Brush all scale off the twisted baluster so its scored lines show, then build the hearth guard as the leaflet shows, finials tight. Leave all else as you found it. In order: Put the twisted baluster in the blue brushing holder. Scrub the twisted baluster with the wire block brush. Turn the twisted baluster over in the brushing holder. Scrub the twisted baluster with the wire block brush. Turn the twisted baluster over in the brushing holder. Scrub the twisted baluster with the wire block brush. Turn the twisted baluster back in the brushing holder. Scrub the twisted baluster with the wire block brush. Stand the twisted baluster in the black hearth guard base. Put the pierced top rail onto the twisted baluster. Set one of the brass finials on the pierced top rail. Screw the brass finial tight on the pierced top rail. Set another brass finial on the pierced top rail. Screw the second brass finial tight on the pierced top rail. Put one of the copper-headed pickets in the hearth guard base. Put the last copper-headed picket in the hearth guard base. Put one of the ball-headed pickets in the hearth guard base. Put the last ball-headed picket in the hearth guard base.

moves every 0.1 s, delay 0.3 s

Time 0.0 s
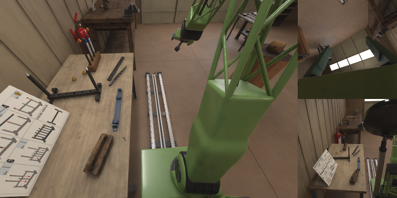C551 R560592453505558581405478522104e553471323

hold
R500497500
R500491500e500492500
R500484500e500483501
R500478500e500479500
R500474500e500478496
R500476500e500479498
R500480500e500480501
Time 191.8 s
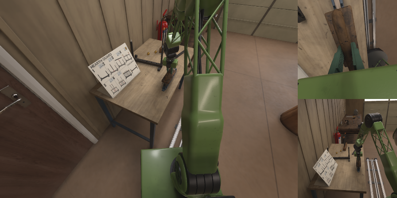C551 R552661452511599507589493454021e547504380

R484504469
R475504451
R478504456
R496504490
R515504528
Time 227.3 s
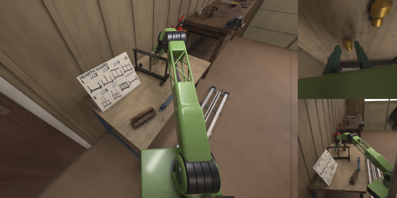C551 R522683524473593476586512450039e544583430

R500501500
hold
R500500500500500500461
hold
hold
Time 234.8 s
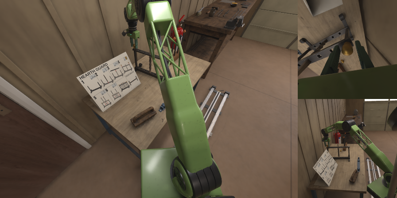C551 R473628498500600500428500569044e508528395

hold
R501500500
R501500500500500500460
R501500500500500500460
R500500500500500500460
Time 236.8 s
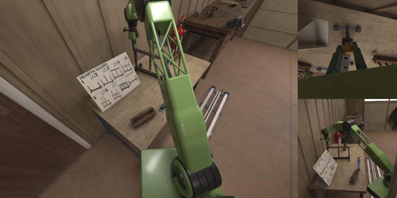C551 R473629498500600500530500595028e508528395

R500500499500539500500
R500500499500540500500
R500500499500540500500
R500500499500540500500
R500500499500540500500
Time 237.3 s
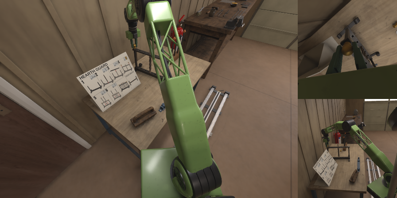C551 R473629498500600500588500547028e508528395

R500500499500540500500
R500500499500540500500
R500500499500540500500
R500500499500540500500
R500500499500540500500
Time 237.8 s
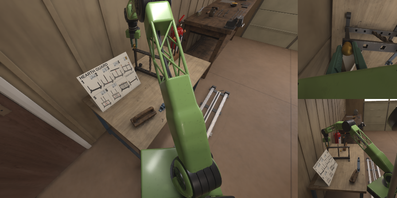C551 R473629498500600500596500472028e508528395

R500500499500540500500
R500500499500540500500
R500500499500540500500
R500500499500540500500
R500500499500540500500
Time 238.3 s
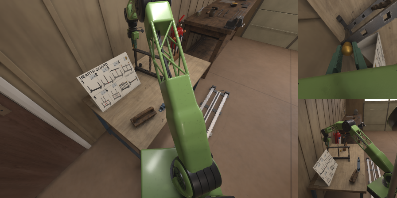C551 R473629498500600500556500417028e508528395

R500500499500540500500
R500500499500540500500
R500500500500540500500
R500500500500540500500
R500500500500540500500
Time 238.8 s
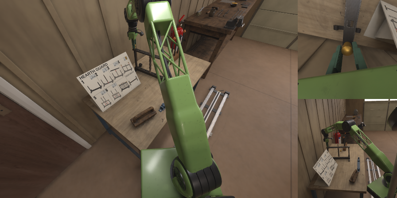C551 R473629498500600500474500403028e508528395

R500500499500539500500
R500500500500529500500
R500500500500513500500
hold
hold
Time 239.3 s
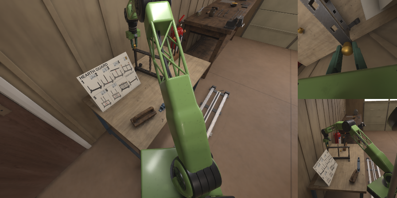C551 R473629498500600500418500442028e508528395

R500500500500500500512
hold
hold
hold
R500500500500496500500
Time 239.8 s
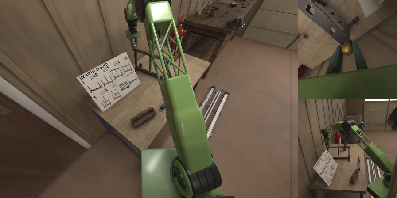C551 R473629498500600500412500452034e508528395

R500500500500481500500
R500500500500467500500
R500500500500461500500
R500500500500460500500
R500500500500461500500
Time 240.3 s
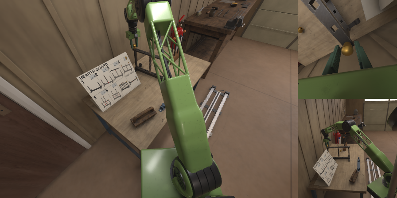C551 R473629498500600500423500436040e508528395

R500499500500461500500
R500499500500460500500
R500500500500460500500
R500501500500461500500
R500500500500461500500
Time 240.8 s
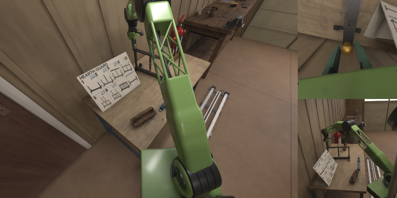C551 R473629498500600500490500401040e508528395

R500500499500460500500
R500500499500460500500
R500500500500461500500
R500500500500461500500
R500500500499461500500
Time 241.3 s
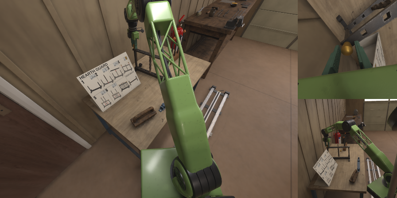C551 R473629498500600500562500422040e508528395

R500500500499461500500
R500501501500460500500
R500499500500460500500
R500499500500461500500
R500500500500461500500
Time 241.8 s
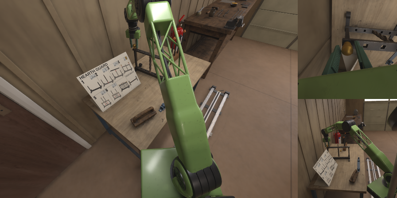C551 R473629498500600500599500486040e508528395

R500500500500460500500
R500500500500460500500
R500500500500461500500
R500500500500461500500
R500500500500461500500
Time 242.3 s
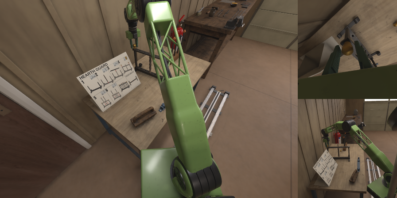C551 R473629498500600500585500553040e508528395

R500500500500461500500
R500500500500460500500
R500500500500460500500
R500500500500461500500
R500500500500461500500
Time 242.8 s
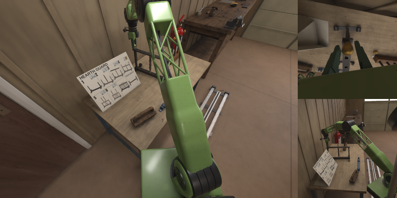C551 R473629498500600500518500598040e508528395

R500500500500460500500
R500500500500460500500
R500500500500461500500
R500500500500461500500
R500500500500461500500
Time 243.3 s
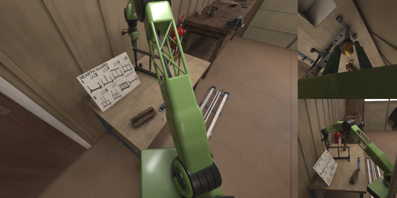C551 R473629498500600500444500583040e508528395

R500500500500461500500
R500500500500460500500
R500500500500467500460
R500500500500483500500
R500500500500495500500
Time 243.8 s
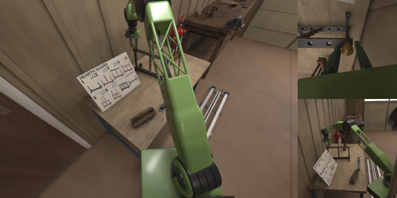C551 R473629498500600500402500521040e508528395

hold
hold
hold
R500500500500507500500
R500500500500522500500
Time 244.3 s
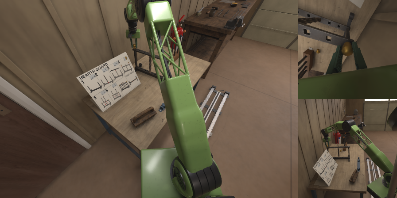C551 R473629498500600500400500498028e508528395

R500500500500535500500
R500500500500539500500
R500500500500539500500
R500500500500540500500
R500500500500540500500
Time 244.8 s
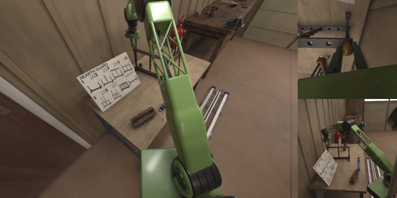C551 R473629498500600500406500535028e508528395

R501500500500539500500
R501500500500539500500
R501500500500540500500
R500500500500540500500
R501500499500539500500
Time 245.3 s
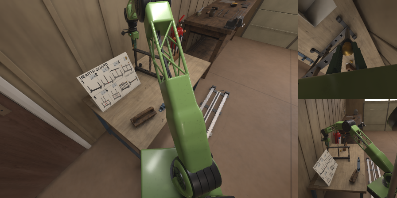C551 R473629498500600500457500590028e508528395

R501500499500539500500
R501500499500540500500
R501500499500540500500
R501500499500539500500
R501500499500539500500
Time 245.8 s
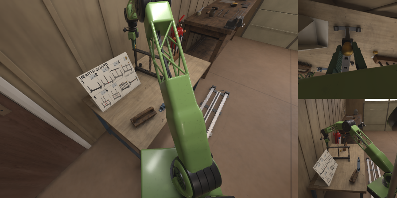C551 R473629498500600500524500597028e508528395

R501500499500540500500
R501500499500540500500
R501500499500539500500
R501500499500539500500
R500500499500540500500
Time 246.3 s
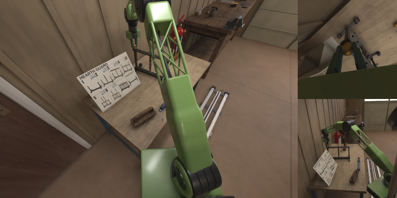C551 R473629498500600500589500546028e508528395

R500500499500540500500
R500500499500539500500
R500500499500539500500
R500500499500540500500
R500500499500540500500
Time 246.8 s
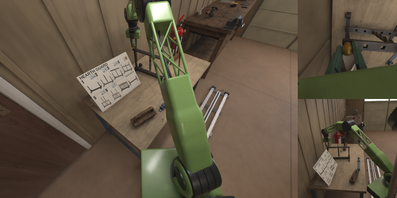C551 R473629498500600500596500472028e508528395

R500500499500539500500
R500500499500539500500
R500500499500540500500
R500500499500540500500
R500500499500539500500
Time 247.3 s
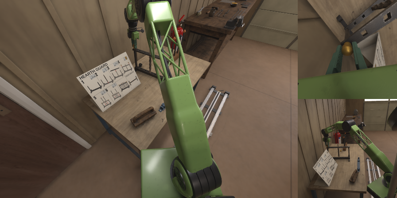C551 R473629498500600500550500413028e508528395

R500500499500539500500
R499500499500539500500
R499500499500540500500
R500500500500540500500
R500500500500539500500
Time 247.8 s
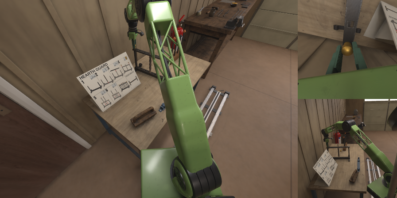C551 R474629498500600500483500401028e508528395

R500500500500539500500
R500500500500530500500
R500500500500514500500
hold
hold
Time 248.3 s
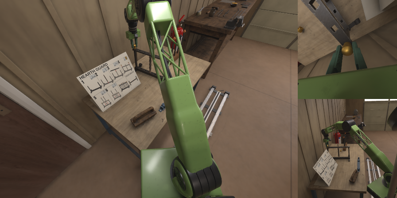C551 R473629498500600500416500445028e508528395

R500500500500500500512
hold
hold
hold
R500500500500497500500
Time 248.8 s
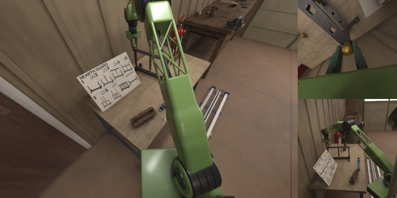C551 R473629498500600500413500451029e508528395

R500500500500483500500
R500500500500468500500
R500500500500462500500
R500500500500461500500
R500500500500461500500
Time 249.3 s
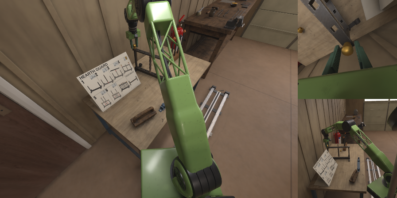C551 R473629498500600500423500436040e508528395

R500500500500460500500
R500500500500460500500
R500500500500461500500
R500500500500461500500
R500500500500461500500
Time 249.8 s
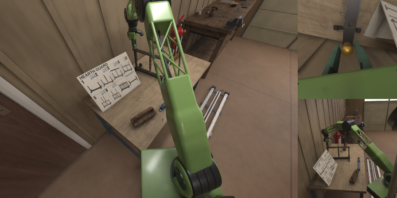C551 R473629498500600500489500401040e508528395

R500500500500461500500
R500500500500460500500
R500500500500460500500
R500500500500461500500
R500500500500461500500
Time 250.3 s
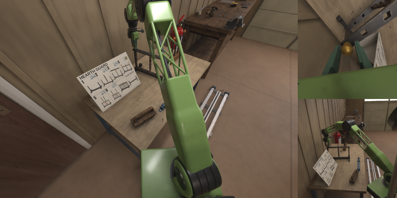C551 R473629498500600500561500420040e508528395

R500500500500461500500
R500500500500461500500
R500500500500460500500
R500500500500460500500
R500500500500461499500
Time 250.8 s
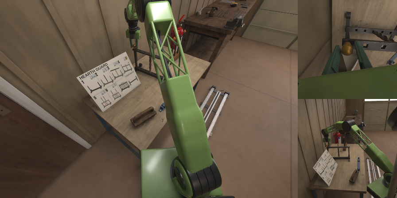C551 R473629498500600500597500477040e508528395

R500500500500461499500
R500500500500461500500
R500500500500461500500
R500500500500460500500
R500500500500460500500
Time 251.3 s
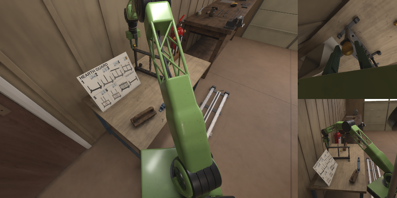C551 R473629498500600500586500551040e508528395

R500500500500461500500
R500500500500461500500
R500500500500461500500
R500500500500461500500
R500500500500460500500
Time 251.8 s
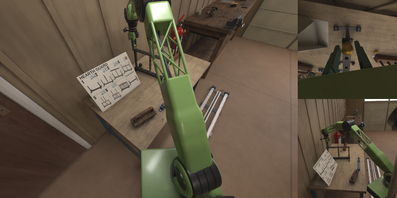C551 R473629498500600500519500598040e508528395

R500500500500460500500
R500500500500461500500
R500500500500461500500
R500500500500461500500
R500500500500460500500
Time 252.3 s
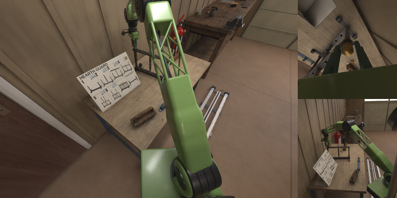C551 R473629498500600500446500584040e508528395

R500500500500460500500
R500500500500461500500
R500500500500466500460
R500500500500481500500
hold
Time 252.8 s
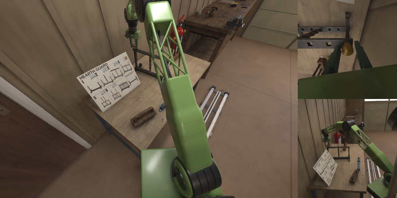C551 R473629498500600500405500530040e508528395

hold
hold
hold
R500500500500505500500
R500500500500520500500
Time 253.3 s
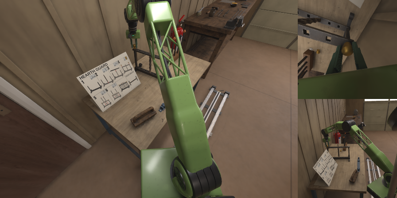C551 R473629498500600500400500498028e508528395

R500500500500534500500
R500500500500539500500
R500500500500539500500
R500500500500539500500
R500500500500540500500
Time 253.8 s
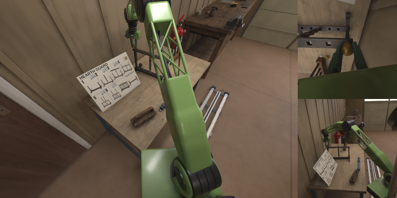C551 R473629498500600500406500534028e508528395

R501500500500540500500
R501500500500539500500
R501500500500539500500
R500500500500540500500
R500500499500540500500
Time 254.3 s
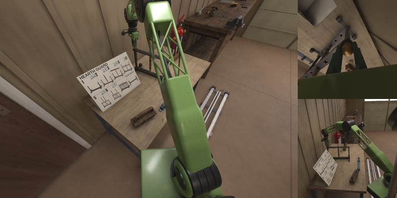C551 R473629498500600500456500590028e508528395

R501500499500539500500
R501500499500539500500
R501500499500540500500
R501500499500540500500
R501500499500539500500
